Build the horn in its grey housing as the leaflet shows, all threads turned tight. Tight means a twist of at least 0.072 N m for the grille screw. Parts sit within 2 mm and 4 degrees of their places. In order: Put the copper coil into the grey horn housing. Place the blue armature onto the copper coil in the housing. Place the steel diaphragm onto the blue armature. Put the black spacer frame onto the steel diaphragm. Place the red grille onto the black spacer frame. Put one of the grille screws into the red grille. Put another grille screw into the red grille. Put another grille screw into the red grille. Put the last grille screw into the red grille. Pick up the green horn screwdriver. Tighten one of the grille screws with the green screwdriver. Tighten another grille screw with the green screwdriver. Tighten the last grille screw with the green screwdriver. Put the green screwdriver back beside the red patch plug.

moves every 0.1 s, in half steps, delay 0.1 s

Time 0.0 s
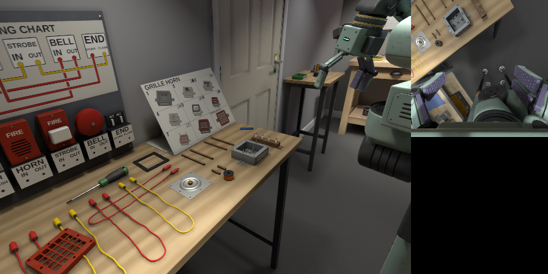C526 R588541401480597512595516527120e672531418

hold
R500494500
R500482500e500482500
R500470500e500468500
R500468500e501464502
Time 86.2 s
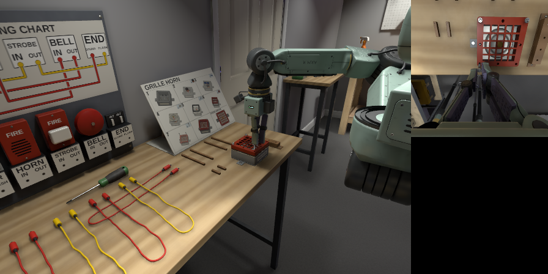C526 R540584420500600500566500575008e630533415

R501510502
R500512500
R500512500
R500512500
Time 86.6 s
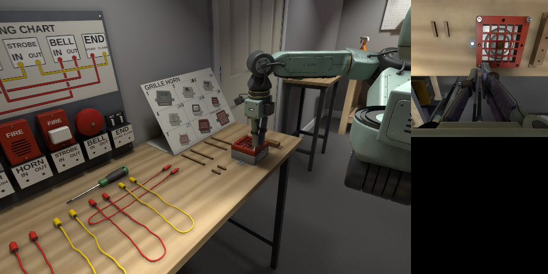C526 R540587420500600500566500575008e630534415

R500512500
R500512500
R500512500
R500512500
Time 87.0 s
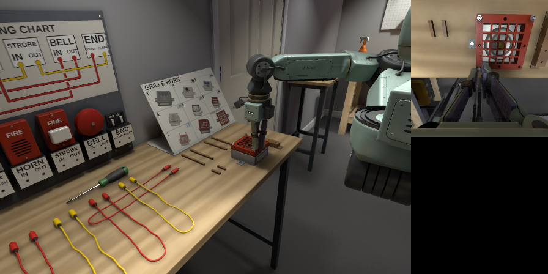C526 R540589420500600500566500575008e630535415

R500512500
R500512500
R500512500
R500508500
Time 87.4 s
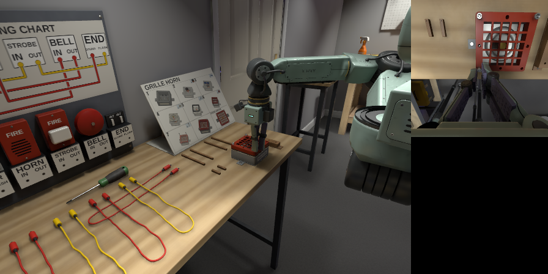C526 R540592420500600500566500575008e630536416

R500504500
hold
hold
R497500499500548500500e498484494
R497500497500594500500e493490499
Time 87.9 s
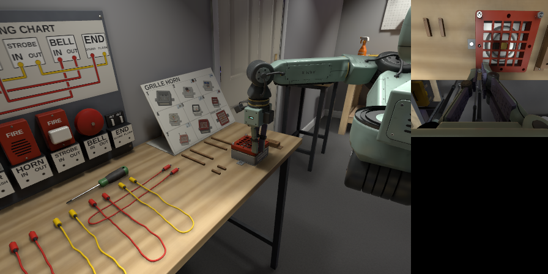C526 R540593420500600500568500573008e630535415

R495500498502618499500e493498503
R493500499500620500500e493502505
R494500500500622500500e493496503
R494498502500620500500e494494502
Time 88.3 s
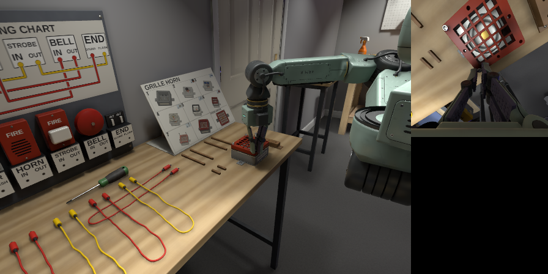C526 R539593420500600500600500501008e629535416

R495498504500622500500e493504505
R495498504500622500500e494494500
R498498505500622500500
R498498505500616500500e495456483
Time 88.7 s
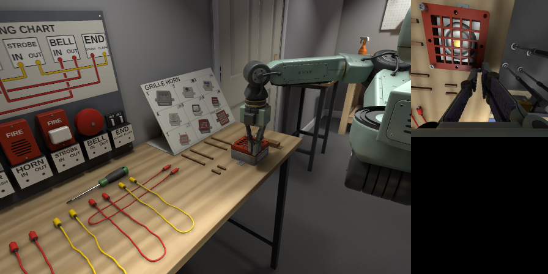C526 R538593420500600500566500425008e628532416

R500498504499576498500
hold
hold
R502498499500500500500
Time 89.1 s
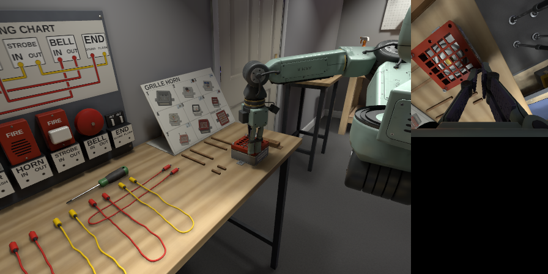C526 R537593421500600500528500404008e627528414

hold
R500500500
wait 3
R500500500500500500510
R500500500500500500509
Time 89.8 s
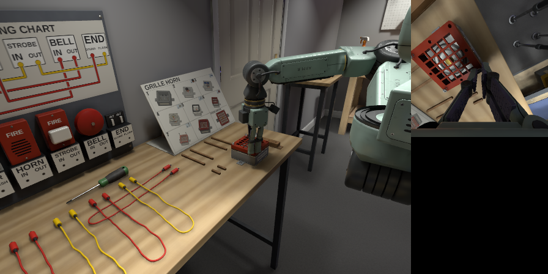C526 R537593421500600500528500404008e627528414

hold
hold
hold
hold
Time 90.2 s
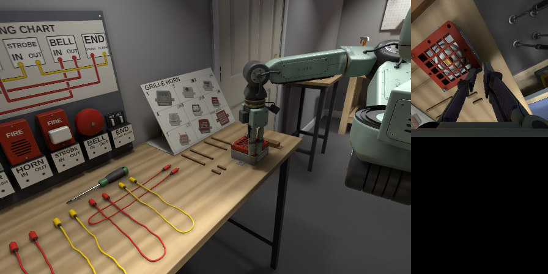C526 R537593421500600499528500404016e628528414

hold
R501484502500490500500
R502470506500476500500
R511470532500442500500
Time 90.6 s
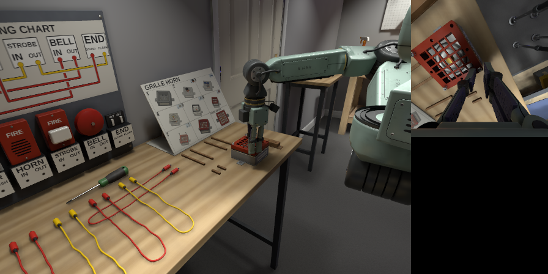C526 R538589422500600500539500408017e628528414

R518484562500408500500
R525496583500388500500
R527500590500380500500
R529500594502380499500
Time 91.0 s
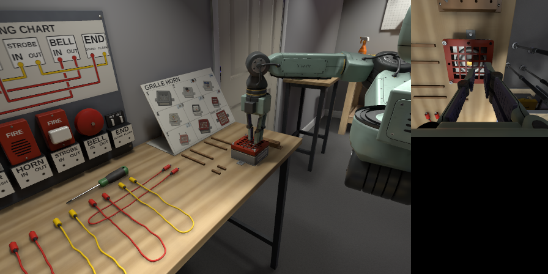C526 R542588436500600499588500453017e630539417

R526502593502382499500e495554519
R526502593502380499500
R526504591500382500500
R524508587503382501500e494484500
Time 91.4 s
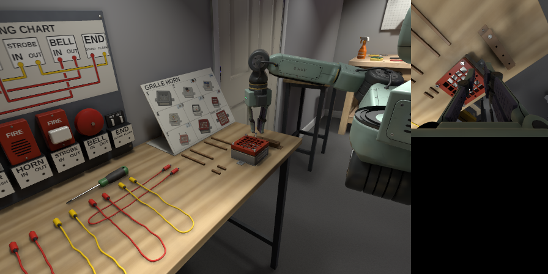C526 R548588455500600499594500533017e628549421

R522516577503392501500e496468495
R516522552503432501500e499482496
R507532527502472499500e499510503
R501524508
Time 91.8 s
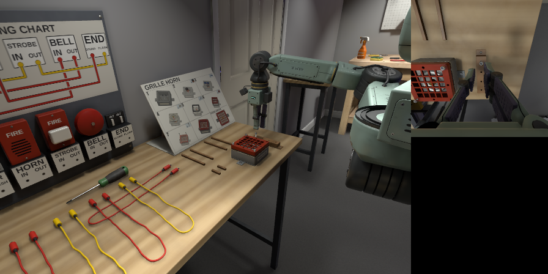C526 R551593466500600499566500575017e627546421

R501508502502500499500
hold
R500500500
hold
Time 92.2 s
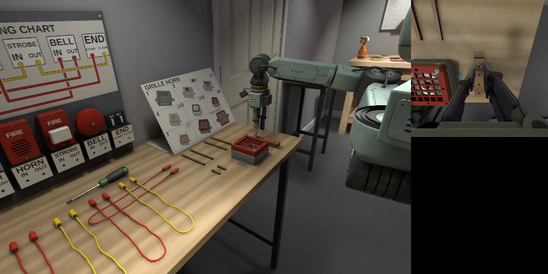C526 R551594467500600500566500575017e628547421

hold
R500508500
R500516500
R500520500
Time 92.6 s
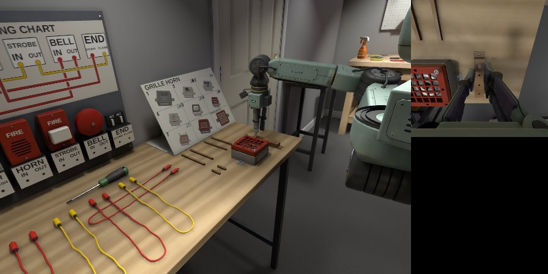C526 R551595466500600500566500575017e628547421

R500518500
R500516500
R500514500
hold
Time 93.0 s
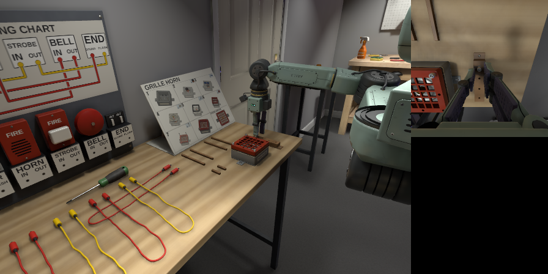C526 R551599466500600500566500575017e628549421

hold
hold
R500500500500500500483
hold
hold
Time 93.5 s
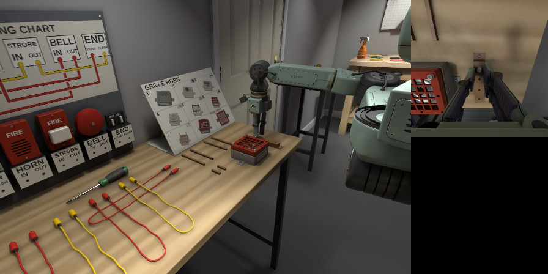C526 R551599466500600500566500575013e628549421

hold
hold
hold
hold
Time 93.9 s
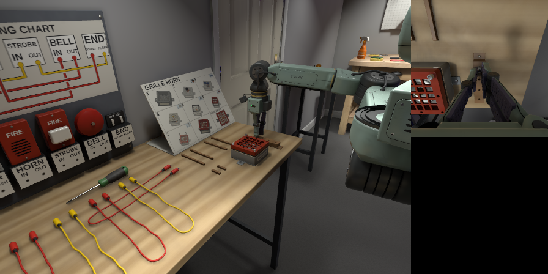C526 R551599466500600500566500575008e628549421

hold
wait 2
R500484500
R500466500
R499444498
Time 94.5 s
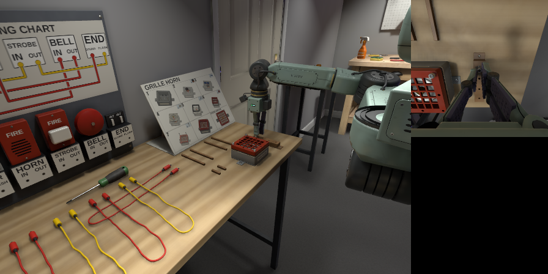C526 R551596466500600500566500575008e628547421

R500432496
R502430473
R509442447
R513466419
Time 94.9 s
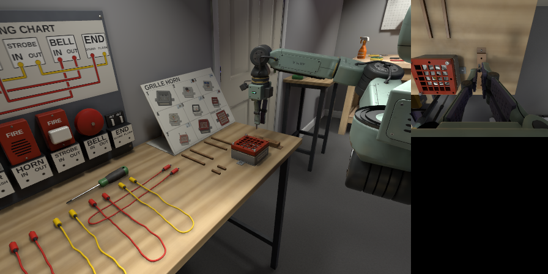C526 R552583461500600501566499575008e629541418

R513488402
R512502400498500501500
R512506407
R510512434
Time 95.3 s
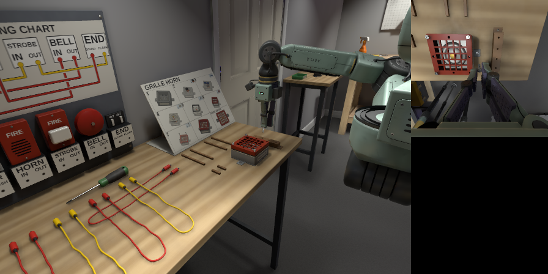C526 R554582442500600501566499575008e637539412

R506518461
R502516484
hold
hold
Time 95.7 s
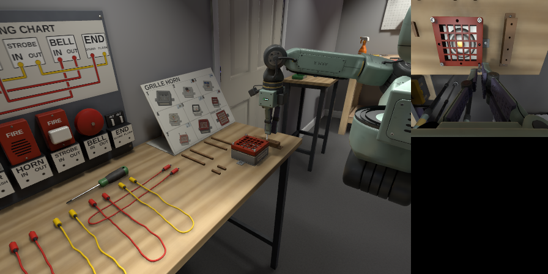C526 R555584437500600500566500575008e640540411

hold
R498502501
R498506501501500497500
R498510501
R500512500
R500512500
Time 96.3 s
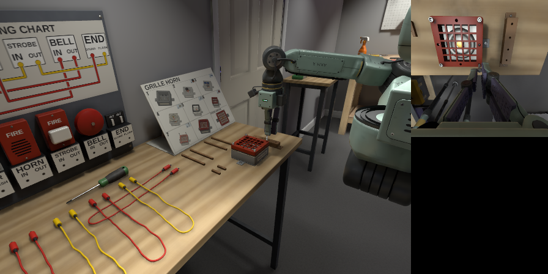C526 R555585437501600501566499575008e639540411

R500512500
R500512500
R500512500
R500512500
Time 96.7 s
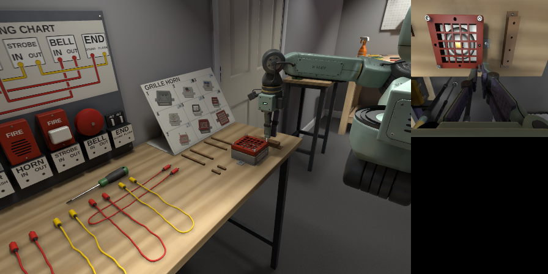C526 R555588437501600500566499575008e639541411

R500512500
R500512500
R500510500
R500510500
